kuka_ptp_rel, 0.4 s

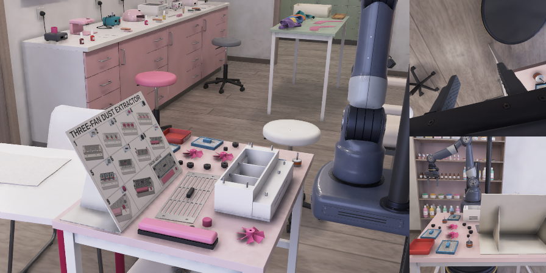R joints 85 14 99 0 66 -85, 92 -357 215, 0 0 -100, -1 100 0, 64. Torso joints 505. Base. Camera -3 1469 718, 33 -87 -35, -93 -36 2

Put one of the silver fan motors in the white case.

PTP_REL {A1 -11.73, A2 -5.02, A3 11.96, A4 -0.05, A5 -7.05, A6 11.74}
GRIP(49.9)
